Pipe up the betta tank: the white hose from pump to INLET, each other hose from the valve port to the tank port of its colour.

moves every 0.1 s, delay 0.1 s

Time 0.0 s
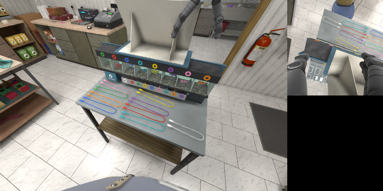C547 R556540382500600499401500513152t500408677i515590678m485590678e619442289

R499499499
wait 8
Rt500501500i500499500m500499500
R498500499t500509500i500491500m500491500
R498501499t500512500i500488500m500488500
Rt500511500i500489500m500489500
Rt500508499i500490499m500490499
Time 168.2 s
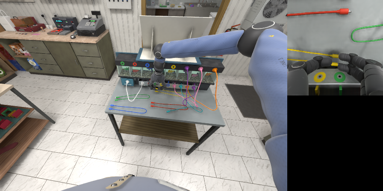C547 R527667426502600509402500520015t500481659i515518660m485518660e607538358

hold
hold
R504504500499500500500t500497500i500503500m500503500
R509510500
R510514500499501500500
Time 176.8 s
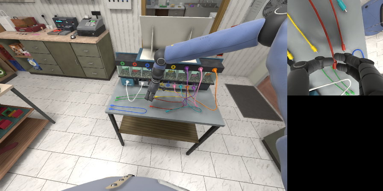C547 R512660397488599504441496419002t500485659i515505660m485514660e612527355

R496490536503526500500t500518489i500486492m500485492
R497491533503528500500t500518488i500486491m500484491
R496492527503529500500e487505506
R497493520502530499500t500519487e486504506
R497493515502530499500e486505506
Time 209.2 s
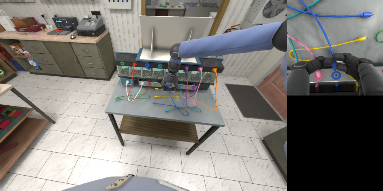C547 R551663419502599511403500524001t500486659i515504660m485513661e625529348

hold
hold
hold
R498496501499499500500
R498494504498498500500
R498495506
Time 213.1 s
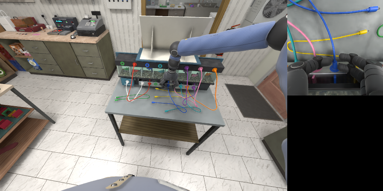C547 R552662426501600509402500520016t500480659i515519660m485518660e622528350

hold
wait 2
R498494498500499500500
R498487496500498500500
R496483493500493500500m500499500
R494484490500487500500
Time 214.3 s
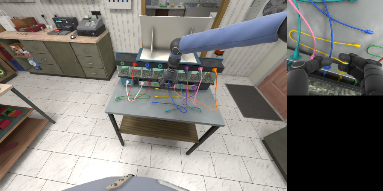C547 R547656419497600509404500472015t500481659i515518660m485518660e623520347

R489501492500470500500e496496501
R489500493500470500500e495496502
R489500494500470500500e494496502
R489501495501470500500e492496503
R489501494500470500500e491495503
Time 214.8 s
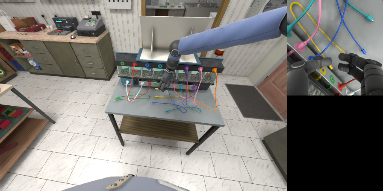C547 R541657416492599506435500424015t500481659i515518660m485518660e620516348

R488501494500470500500e495504504
R489501493500470500500e501511503
R490503493500471500500
R490506493500473500500
R490511494500477500500
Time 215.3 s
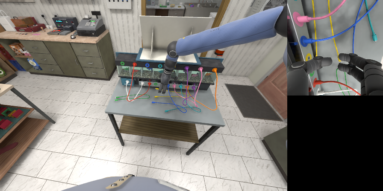C547 R535659413489599501487500401015t500481659i515518660m485518660e616517350

R492519495500482500500e497521507
R495522496500489500500e501529507
R499520498500495500500
R499512499501498500500
hold
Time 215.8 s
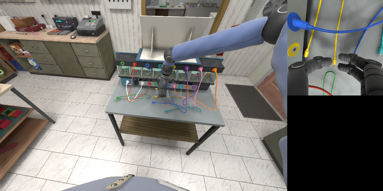C547 R533668411489599498511499401015t500481659i515518660m485518660e615525352

R498499499
hold
hold
R494506499500501500500t500497500i500503500m500503500
R489513498
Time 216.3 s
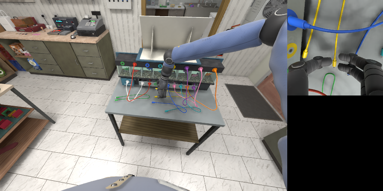C547 R533670411489599499511500401015t500481659i515518660m485518660e615527353

R489515498
R492512498
R496506499
hold
R500499499
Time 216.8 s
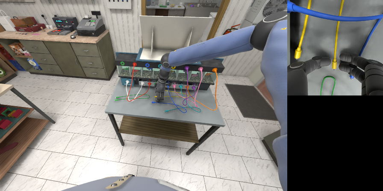C547 R529677410489599499510500401020t500478659i515521660m485521660e612531355

hold
hold
hold
R499499499t500506500i500495500m500495500
R499499498
Rt500506500i500495500
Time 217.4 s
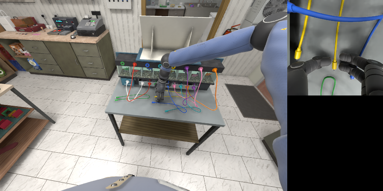C547 R529677410489599499510500401013t500482659i515518660m485518660e612531355

Rt500504500i500495500m500495500
Ri500495500m500495500
Rt500499500i500495500m500495500
Rt500498500i500495500m500501500
Ri500495500
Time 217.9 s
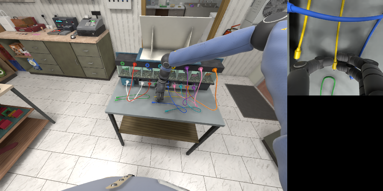C547 R529677410489599499510500401006t500483659i515511660m485514660e612531355

Ri500495500
Ri500495500
Ri500495500
Rt500502499i500499499m500499499
Rt500505498i500499498m500497499
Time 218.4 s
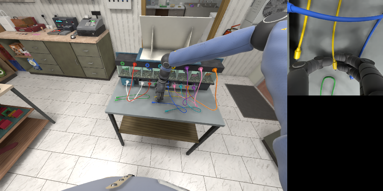C547 R529677410489599499510500401005t500483659i515506661m485516660e612531355

hold
R500496499i500498499
R500491499
R500485499
R501480499m500496498
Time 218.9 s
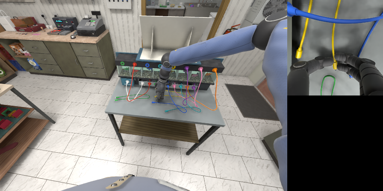C547 R530674410489599499510500401004t500485659i515507660m485516660e613529354

R502480499
R502483499
R501489500t500504498i500497498e499494499
hold
hold
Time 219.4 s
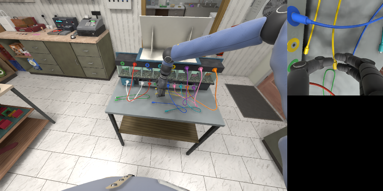C547 R531667410489599499510500401004t500485659i515507660m485515660e615524353

Rm500496498
R499497499t500505498i500496498m500495498
R498489497t500509495i500493496m500492496
R495478494500501499500i500492496m500491496
R489466488t500510494i500492495
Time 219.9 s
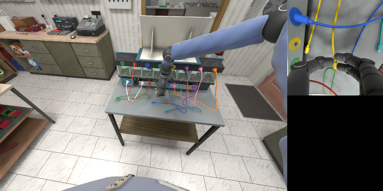C547 R530662409490599499510500400003t500485658i515506660m485515660e615521352

R483457482500501500500t500508495i500493496m500492496e500475493
R478452477500502500500t500509495i500493496m500491496e499472492
R475451473500502500500t500511494i500491495m500490495e498473492
R473452471499502500500t500512493m500489494e496473492
R472452470499502500500i500490494e493474493
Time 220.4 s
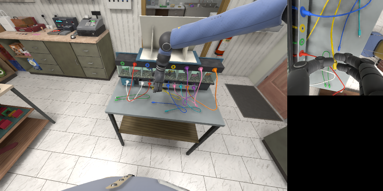C547 R518637397489599500506501400002t500486659i515506660m485515661e614505347

R471453469499502500500t500513493m500488494e492474493
R470454468499502500500t500513492i500490494e491475493
R469455468499502500500i500489494m500487494e489475493
R469455468499502500500t500514491i500489493m500486493e488475493
R469455467499502500500i500488493e486476493
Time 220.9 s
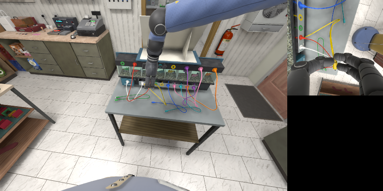C547 R503612380489599501502501400001t500486659i515505660m485515661e609490343

R470455467499503500500t500515490i500488492e488475491
R471455467m500485492e487475490
R471455466499502500500t500516490i500487492e487476490
R472455466499503500500e488476489
R474454466t500517489i500487491m500484491e489475487
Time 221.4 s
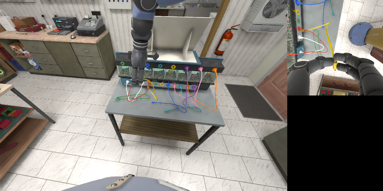C547 R488587362489599501497501400001t500486659i515505660m485515661e601474336

R478455465499502500500i500486491e492476485
R484457467499502500500t500518488m500483491e497478484
R495466473499502501500e506484485
R507476480499502501500
R523488489499505500500
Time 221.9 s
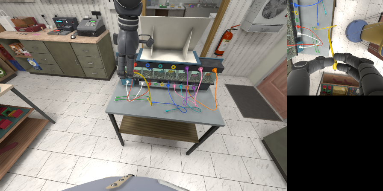C547 R484568347488599502493501400001t500486659i515505660m485515661e602463328

R534498496499511500500
R536505503499519500500
R535510507500526500500e532512492
R530512510500529500500e526511493
R525512510500530500500e521512496
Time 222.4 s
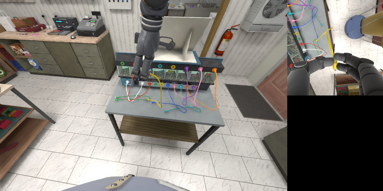C547 R503571349489599505455500411001t500486659i515505660m485515661e618468322

R522513512500531500500e517512499
R522513513500531500500e514511500
R523514516500530499500e510502495
R524514520500530499500e507495490
R525513526501527500500e509502495
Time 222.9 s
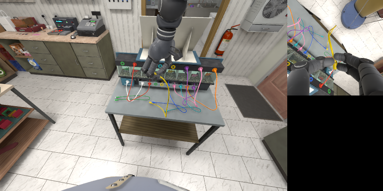C547 R517579358494599510413499451001t500486659i515505660m485515661e625470320

R526513533501522500500e511512502
R526516542501516500500e510517507
R525520547501511499500e508520510
R525524546501511499500e507522512
R526528543501514500500e507524513
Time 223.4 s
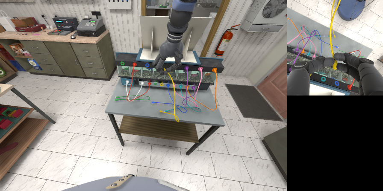C547 R532590381497599511402499480001t500487659i515505661m485515661e629479324

R527530541502517500500e507524513
R527532540502518499500e505526514
R527533541501517499500e502527516
R525531542501516500500e499525516
R521525541501513500500
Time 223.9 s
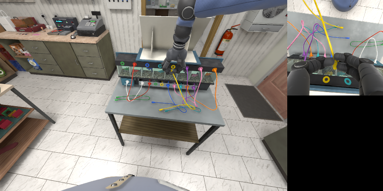C547 R548609405501599512401500513001t500487659i515505661m485515661e630492331

R516520538501510499500
R509511530502506499500
R504504520
R500500509
R499499502501500500500t500517489m500484491
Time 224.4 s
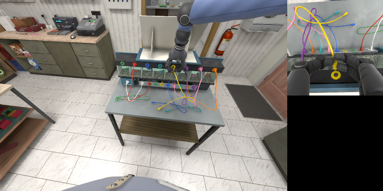C547 R554615419503599512403500523001t500487659i515505661m485515661e628498336

Rt500513492i500489493m500487493
Rt500510494i500492495m500489495
Rt500509495m500490495
hold
Ri500492495
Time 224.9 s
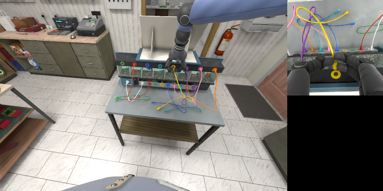C547 R554615419503599513403500524001t500486659i515505661m485515661e628499336

hold
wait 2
R499499504504499499500
R499499508508499498500e500499499
R499499508
R499500506
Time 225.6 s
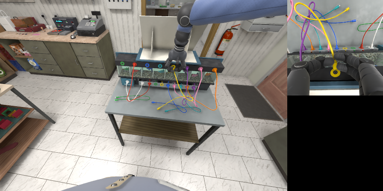C547 R554615422504598520403500523001t500486659i515505661m485515661e627497336

R499500505
R500499504
R499498502501500500500
Rt500511493i500491494m500489494
Rt500513492i500489493m500488493
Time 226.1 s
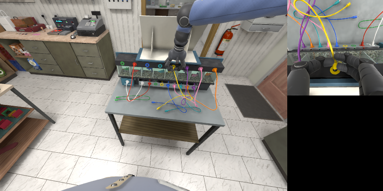C547 R554616424504598520403500522001t500486659i515505661m485515661e627498337

Rt500514491i500488492m500486492
Rt500516490i500487491m500485492
R499498500t500518488i500486490m500483490
Rt500521486i500483488m500481489
R499498501500499499500t500523484i500481487m500479487
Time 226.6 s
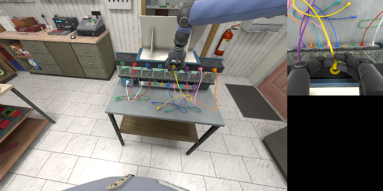C547 R554616424504598521403500523001t500486659i515505661m485515661e627498337

hold
R499498502500499500500t500523483m500478487
R500498503
R500497505500499500500
R500497507
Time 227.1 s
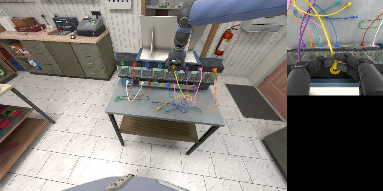C547 R554616425504598520402500520000t500487659i515505661m485515661e627498337

R500497509
R500497512
hold
hold
R499498503
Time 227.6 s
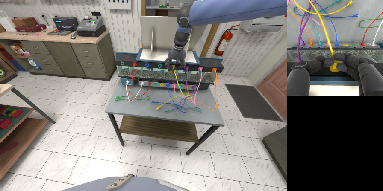C547 R555616427504598521402500519000t500487659i515505661m485514662e626499339

R499498499
hold
R498497499
R498497499
hold
hold
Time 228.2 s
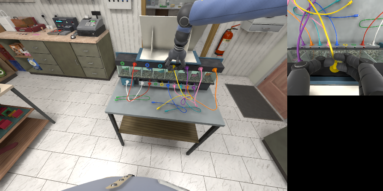C547 R554616426504598521402500520000t500487659i515505661m485514662e627499337

Rt500521485i500484488m500481488
Rt500510492i500496494m500491493
Rt500496498i500511498m500502497
Rt500491500i500516500m500507499
Rt500490500i500515500m500507499
R499498499t500492501i500509501m500507500
Rt500498500i500503500m500506500
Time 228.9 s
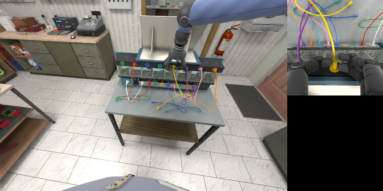C547 R554616426504598521402500520016t500480658i515518660m485518660e627499337

hold
Ri500499500
R498498499m500502501
Rm500501501
hold
R498494498500499500500
R497486496500497500500m500499500e501493496
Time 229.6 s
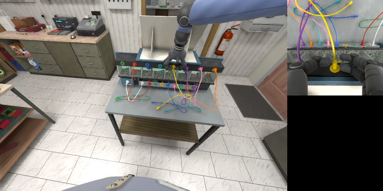C547 R554616426504598521402500520022t500477658i515521660m485523660e627499337

R495482493499491500500e502490494
R492483490499484500500m500498500e504492493
R490488489499478500500e506495493
R488494489499472500500e506498495
R486498488499469499500e505499496
